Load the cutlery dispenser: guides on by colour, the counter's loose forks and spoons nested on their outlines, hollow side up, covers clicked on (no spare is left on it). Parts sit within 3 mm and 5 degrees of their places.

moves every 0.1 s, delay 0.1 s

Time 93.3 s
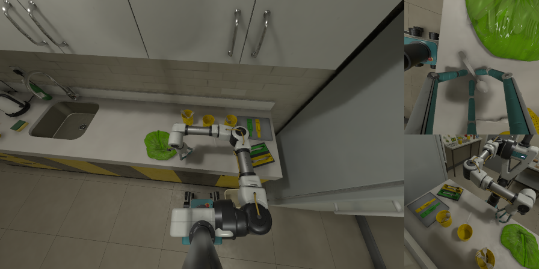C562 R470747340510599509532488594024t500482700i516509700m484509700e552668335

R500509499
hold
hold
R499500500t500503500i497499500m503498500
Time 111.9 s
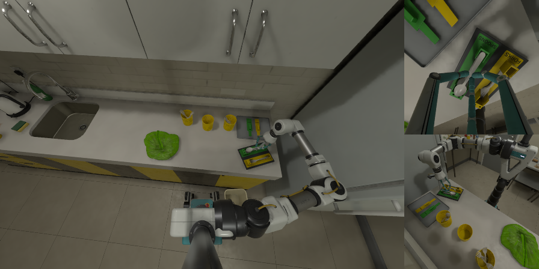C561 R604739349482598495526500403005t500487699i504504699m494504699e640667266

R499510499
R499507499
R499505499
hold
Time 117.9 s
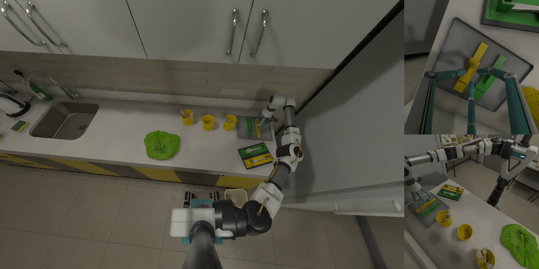C562 R619737400500600500401500511032t500477699i519511699m481511699e612669310

R499518496500499499500
R499518497
R498515498
R498512498
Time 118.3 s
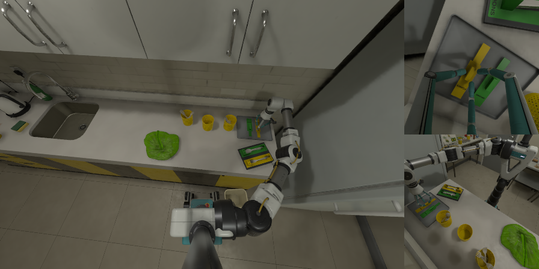C562 R619744399500600500401500510032t500477699i519511699m481511699e613672309

R498508498
R499504499
hold
hold
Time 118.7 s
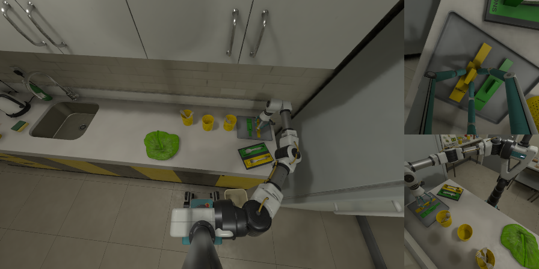C562 R619747399500600500401500510032t500477699i519511699m481511699e612674309

hold
Rt500502500i498499500m502499500
Rt500508500i496498500m506497500
Rt500510500i496498500m508495500
Rt500504500i496498500m503498500
Rt500499500i496497500m499500500
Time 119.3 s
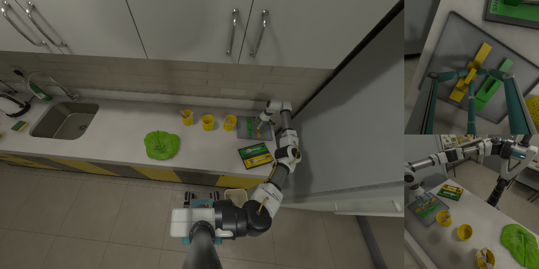C562 R619747399500600500401500510022t500484699i516509699m485509699e612674309

Ri496497500
Rt500504499i497498499m503498499
Rt500508498i493496497m509495497
Rt500509497i492495496m511494497
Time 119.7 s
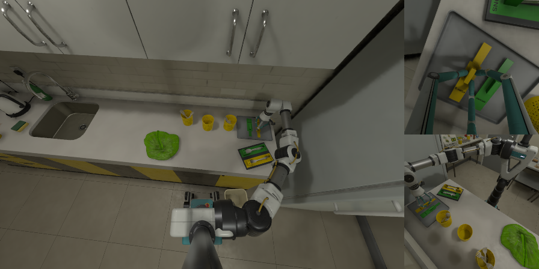C562 R619747399500600500401500510021t500483700i513508700m485509699e612674309

Ri493494497m508494498
Rt500509498m504495499
Rt500508498i496494498m502494499
Ri497493498
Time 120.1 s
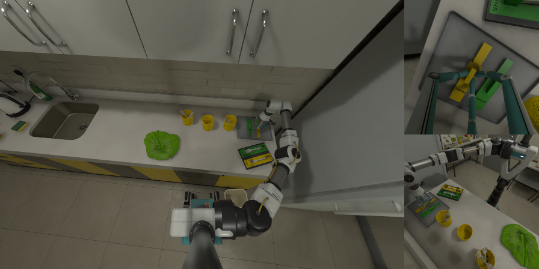C562 R619747399500600500401500510013t500485699i509508698m491508698e612674309

Ri495495498m505495498
hold
R499494498
R499485498
R498476496504499499500
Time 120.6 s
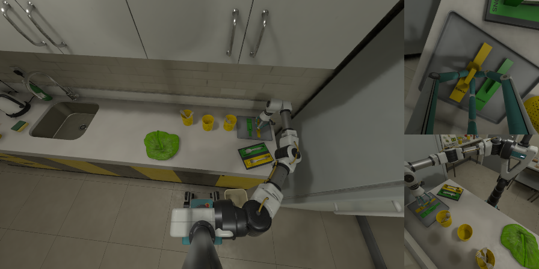C562 R619747399500600500401500510013t500485699i509508698m491508698e612674309

R497469491511496495500
R496468485517493492500
R495471479522489488500
R493478474524486486500
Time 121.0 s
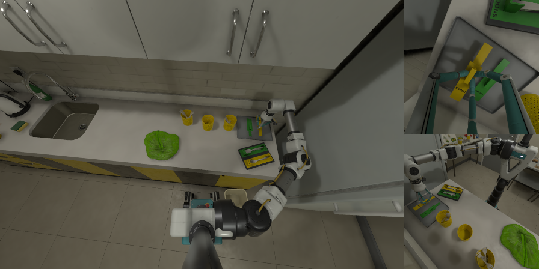C562 R619738398505599510400504507013t500485699i508508698m491508698e621672300

R491483470525483483500
R489484461523477479500
R486483451519470474500
R484484442508464473500
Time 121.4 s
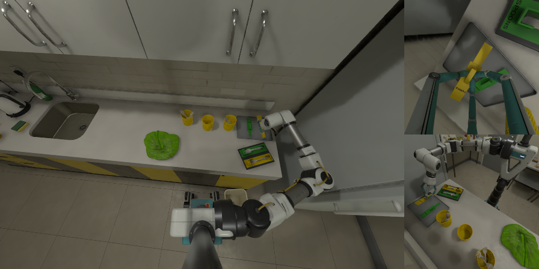C562 R618731389521587544405529489012t500485699i508508698m491508698e635670278

R483485436496460472500
R484488435487459473500
R486491434483458473500
R487495434482458473500
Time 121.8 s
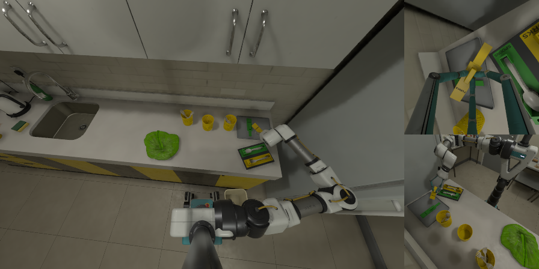C561 R613726369526581553434555449012t500485699i508508698m491508698e642662258

R487497433481458474500
R488500436478458479500
R489502441474460485500
R492504451468462496500
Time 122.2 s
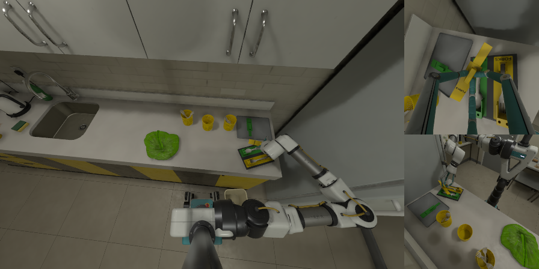C561 R609726347525585546485551415012t500485699i508508698m491508698e644655244

R494505461465466506500
R497507471465472514500
R498510479469478517500
R498512487478486514500
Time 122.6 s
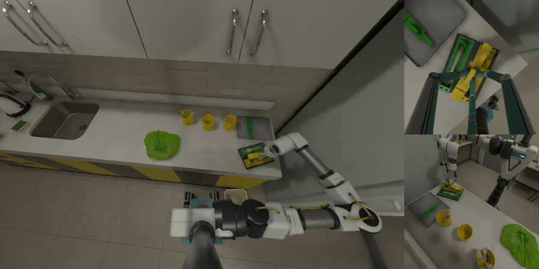C561 R607728333510597521516519403012t500485699i508508698m491508698e644653241

R498513493488492508500
R498510497495497503500
R499505498
R499501499
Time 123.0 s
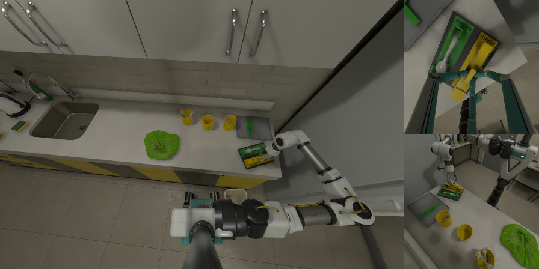C561 R605733328496600501528502404012t500485699i508508698m491508698e644656246

hold
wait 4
R498499500
hold
hold
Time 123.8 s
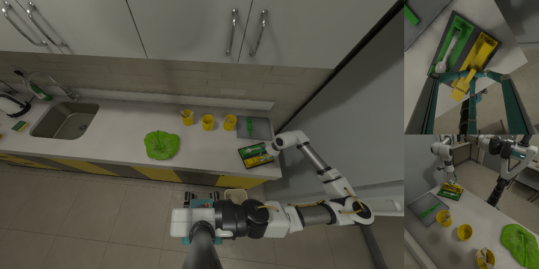C561 R605734328496600501527502404012t500485699i508508698m491508698e644656246

hold
R499498499
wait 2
R500500499500501502500
R501501499500501504500
R501503499
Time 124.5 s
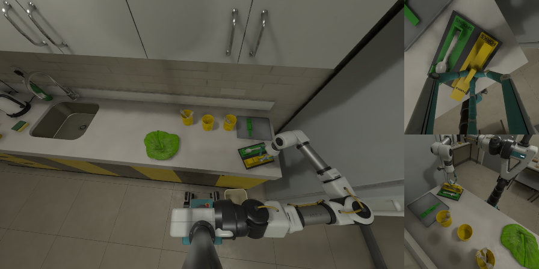C561 R605734328495600501527502404012t500485699i508508698m491508698e644656246

R499504499
R498505499
R498504499
R499503499
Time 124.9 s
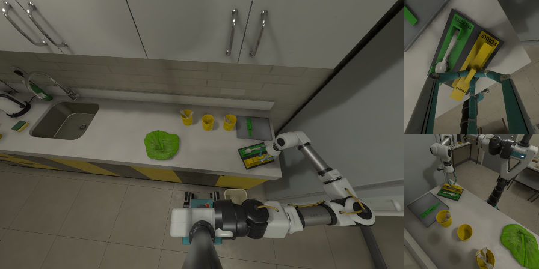C561 R606736328492600501527503404012t500485699i508508698m491508698e644656245

hold
R501500500
R501500500
R502499500
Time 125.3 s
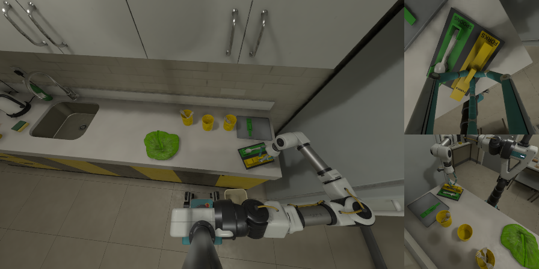C561 R606737328492600501527503404012t500485699i508508698m491508698e644656245

R501499500
R501499499500500499500
R500500499501500498500
R499500499501500497500
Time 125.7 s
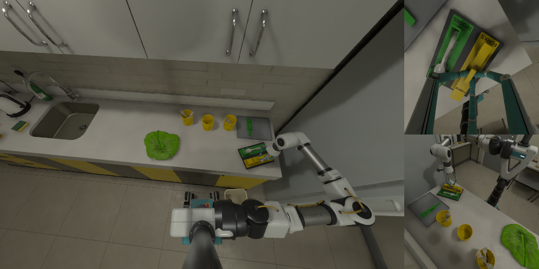C561 R607737329492600501527503404012t500485699i508508698m491508698e644656245

R498500499501500497500
R498500499
hold
R499499499500500499500
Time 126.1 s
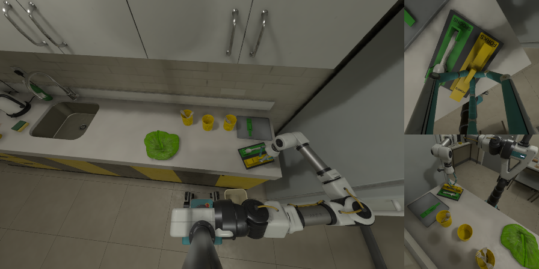C561 R607737328495600502527503404012t500485699i508508698m492508698e644656246

hold
hold
hold
R499500500
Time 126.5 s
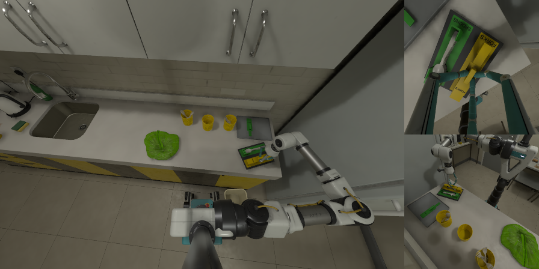C561 R607737328496600502527503404012t500485699i508508698m492508698e644656246

R499502500
R499504499
R500506499
R500508499
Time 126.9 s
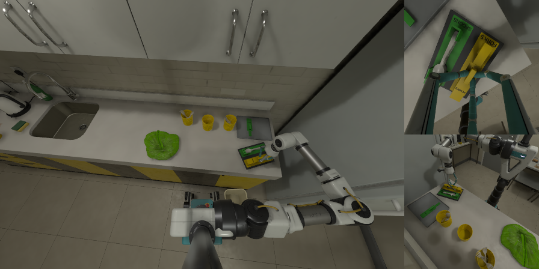C561 R607738329496600502527503404012t500486699i507508698m492508698e644657246

R500510499i498494498m503494498
R500511499
R500513499
R500515499
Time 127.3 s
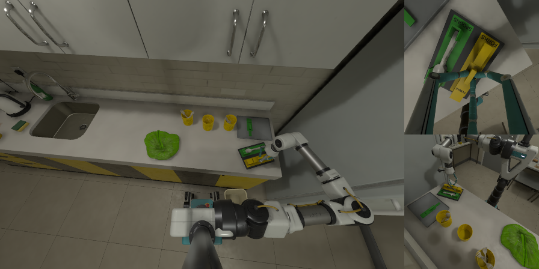C561 R607738330496600503527504404012t500486698i507509697m492509697e645657247

R500517499
R501519499
R501500500499500500500
hold
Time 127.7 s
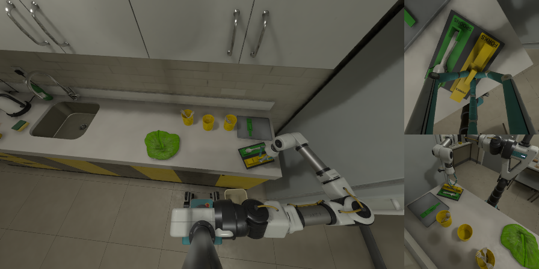C561 R608739330496600504527505404012t500487698i507509696m492509697e646657247

hold
R500501500
Ri498494499m505494498
hold
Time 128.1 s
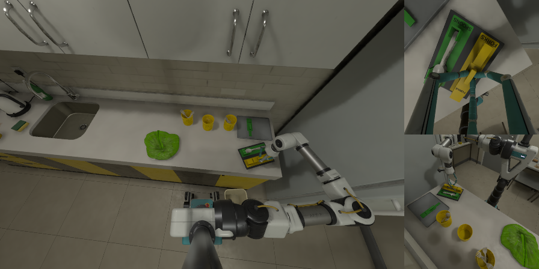C561 R607738329496600503527504404012t500486699i507509697m492509698e645656246

R500501499
R500499499
R500498499
R500497499
R500496499
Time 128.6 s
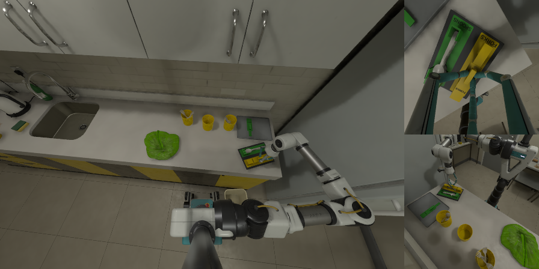C561 R607738329496600502527503404012t500486699i507508697m492508698e645656246

hold
hold
R499498499
Rm503495499
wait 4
R499499499
hold
Rm502494498
Rt500505499i499497499m501496499
Rt500501500i500499500m500499500
Rt500499500i501500500m499501500
Rt500499500i502501500m498501500
Rt500498500i502501500m498501500
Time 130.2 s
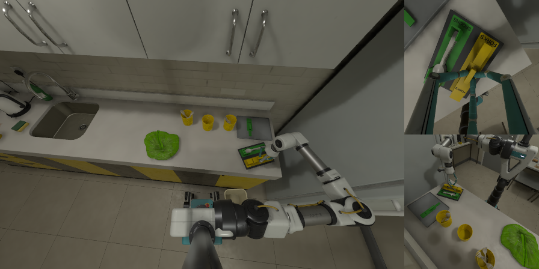C561 R606738328496600502527503404013t500484700i508509698m493509698e644656245

Rt500498500i503501500m497501500
Rt500494500i507502501m492503501
Rt500495500i508502501m491502501
Ri507502501
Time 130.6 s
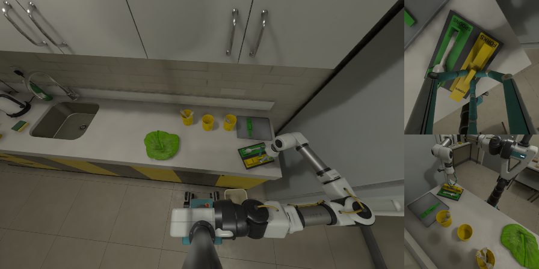C561 R607738328496600502527503404018t500482700i510510698m490510698e644656245

Ri505501501m496500501
Ri505501502
hold
Ri505501502m499500500
Ri505501501
Ri506501501
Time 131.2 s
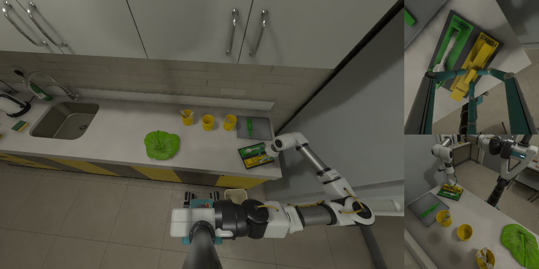C561 R606738328496600502527503404032t500477700i519511699m480511700e644656245

hold
R499499499t500502500i502500501m502499500
R499493499t500504499i497498500m504497499
R500484500t500514496i483490495m517490494
R498474506504500497500t500525491i468482486m531482486
R496469515508500495500t500497501i503501501m497502501
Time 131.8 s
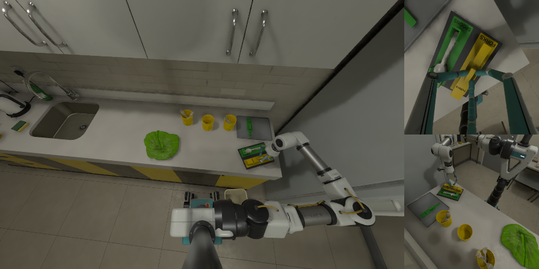C561 R606735328496600502527503404011t500487697i509507697m491507696e644656245

R493477531508500496500i513507505m487508506
R492490546503500500500i512507505m488508505
R493508551495500506500
R495523546487500511500
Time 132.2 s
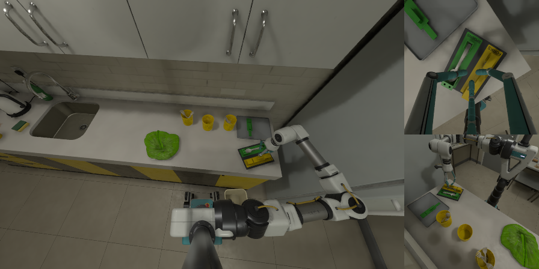C561 R605729341499600509527509404025t500481699i517509700m484510700e644659251

R497529529487500511500
R498528513
R499523502
R499518498500500500500
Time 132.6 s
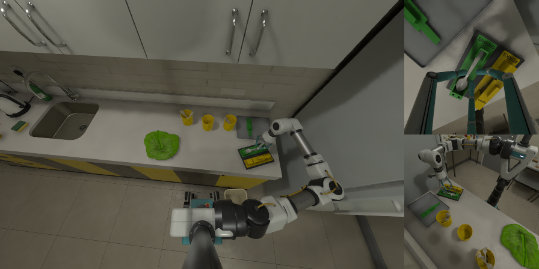C562 R604738349488599496526499404026t500481699i517509700m483510699e639669266

R499514499
R499512500
R499509499
R499506499
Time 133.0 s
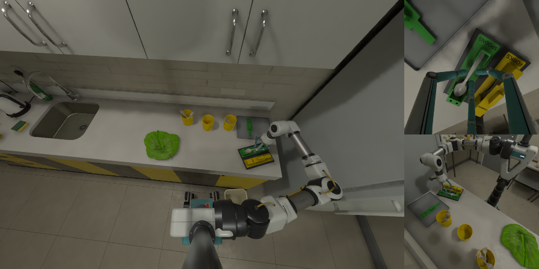C562 R604744349488599496526499404026t500481699i517509700m483510699e639670267

R499503499
R499502499
hold
hold
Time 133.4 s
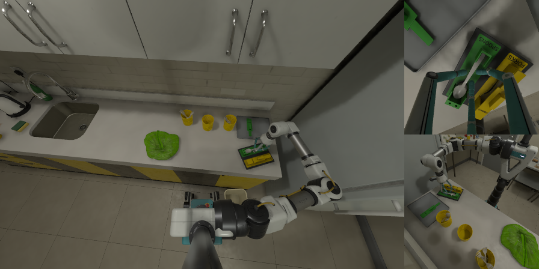C561 R604745349488599496526499404026t500481699i517509700m483510699e639671267

hold
Ri498499500m501499500
Rt500504501i495497500m504497500
hold
Rt500505500i495497500m504498500
Rt500506500i495497500m504498500
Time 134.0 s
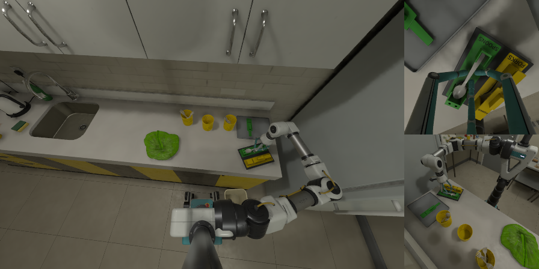C561 R604745349488599496526499404018t500484700i513507700m486507699e639671267

Rt500506500i495497500m504498500
Rt500501500i494497500m504498500
Rt500499499i494496499m501500500
Ri494495499
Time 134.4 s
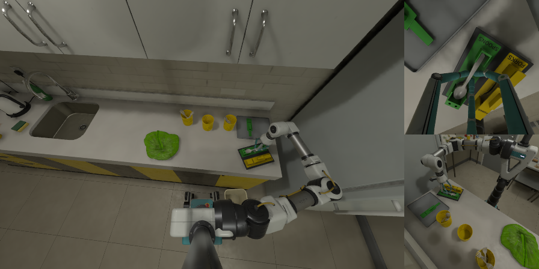C561 R604745349488599496526499404011t500487700i509506701m490506700e639671267

Rt500508498i494496497m505497498
Rt500510498i494495496m507495497
hold
hold
